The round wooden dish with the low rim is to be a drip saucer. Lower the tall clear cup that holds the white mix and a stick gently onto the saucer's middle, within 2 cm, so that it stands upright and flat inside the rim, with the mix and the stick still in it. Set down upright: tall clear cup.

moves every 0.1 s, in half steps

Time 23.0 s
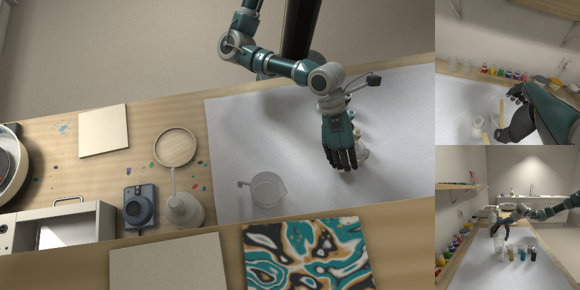C567 R570701326540590482489485402073t515504625i521593625m504591625r488588622l473590608e494688411

R501470502
Rt501509501m500499500l500499501
R503494503
hold
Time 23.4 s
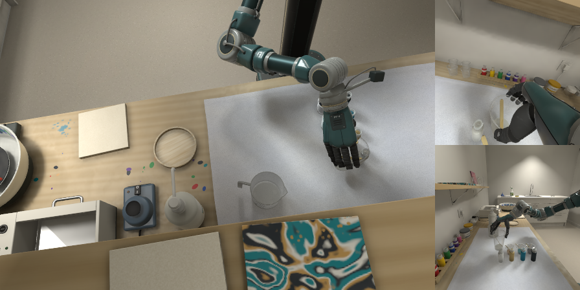C567 R570697326540590482489485402072t515504625i521593625m504591625r488588622l473590609e494686410

hold
R500484503500504500500
R495466504500508500500
R479444506500514500500
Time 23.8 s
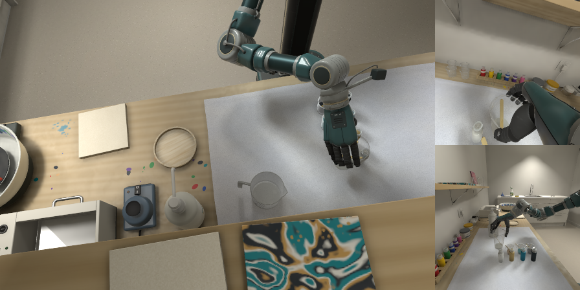C567 R570694326540590481487485402072t515504625i521593625m504591625r488588622l473589609e494685409

R459436510500518500500e488484494
R429440516500522500500
R405454520500524500500
R388472520500526500500
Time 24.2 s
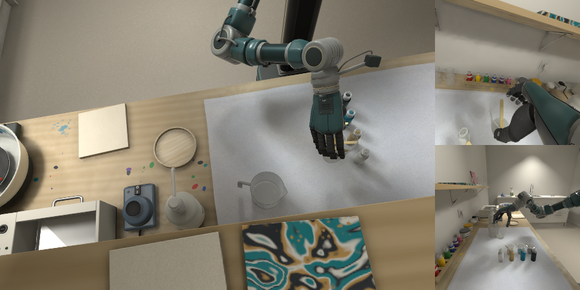C567 R557683328537590475472485405072t515504625i521593625m504591625r488588622l473589609e488682410

R384488521500526500500e435492544
R385496523500526500500
R385498523501528502500
R384500521501528502500
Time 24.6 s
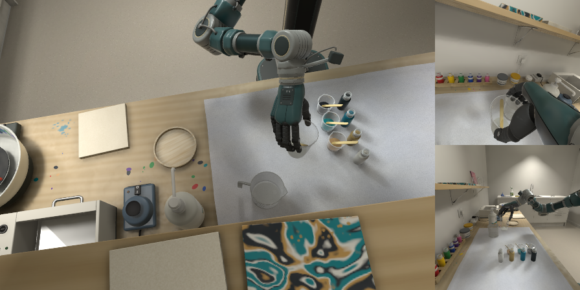C567 R532681332531590469455485412072t515504625i521593625m504591625r488588622l473589609e474679420

R384502521500526500500t502509500e440482559
R384506521498526501500e445482562
R387508522498526501500e448478563
R387512522501526502500e449472561
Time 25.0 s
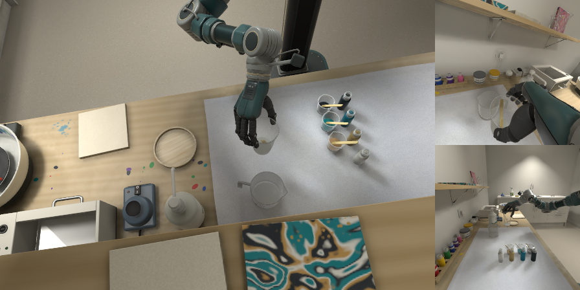C567 R508682335525590463439485422072t516505625i521593625m504591625r488588622l473589609e463675432

R387516522501528502500
R385518520500528500500
R387522522500526500500
R388526520500526500500
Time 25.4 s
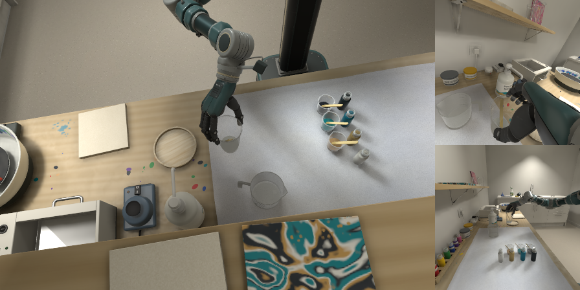C567 R484687339518590460426485435072t516505625i521593625m504591625r488588622l473589609e453668445

R388528520501528502500e472462551
R390528519501528502500t500508500i499491501e478464543
R390528519498526501500e480460539
R393526520498526501500e484462531
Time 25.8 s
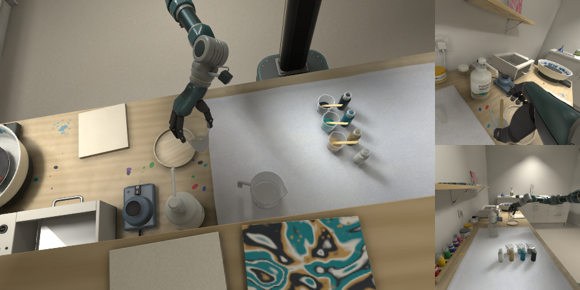C567 R461693342510590457415485450072t516505625i521593625m504590625r488588622l473589609e448659454

R400526519500524500500e489472524
R416520516500522500500
R432518514501518502500
R450512512501512502500
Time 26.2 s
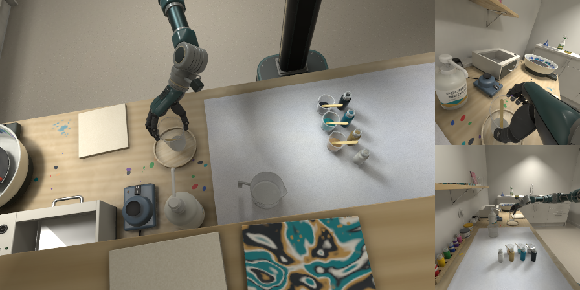C567 R442698345503590456408485463072t516504624i521593625m504590625r488588622l473589609e446655458

R465506508500508500500
R484502505
R495498504498502501500
R503498503
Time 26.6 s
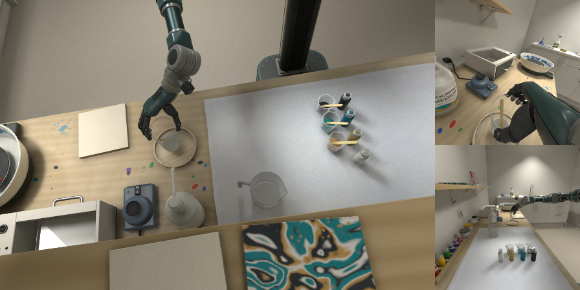C567 R437699346502590456407485467072t516504624i521593625m504590625r488588622l473589609e446654458

hold
Rt499508501i500492501
R504504505
R505516509
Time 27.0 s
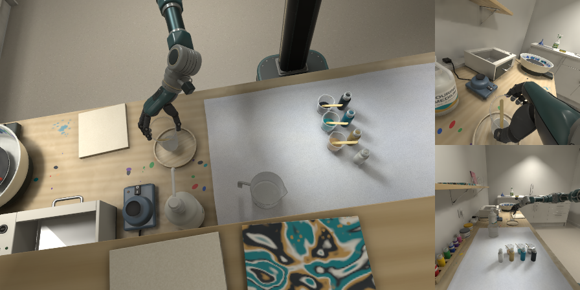C567 R437699346501590456407485467072t515504625i521593626m504590625r488588622l473589609e446655458

R506528511
R505532509
R505532506
R504528505
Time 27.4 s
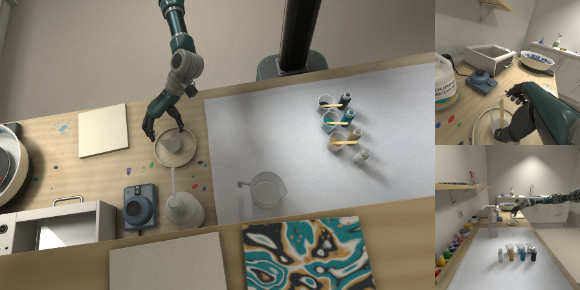C567 R438705347501590456407485467072t514504625i521593626m504590625r488588622l473589609e447658459

R503520503
R501514502
R501510502t501508500i500491501
hold
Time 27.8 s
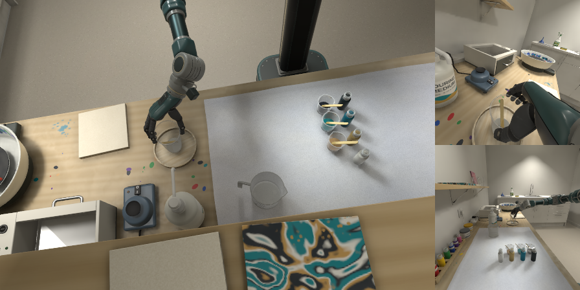C567 R438708347501590456407485467072t515505625i522593626m504590625r488588622l473589609e447660459

hold
hold
hold
Rt500504500i499495500
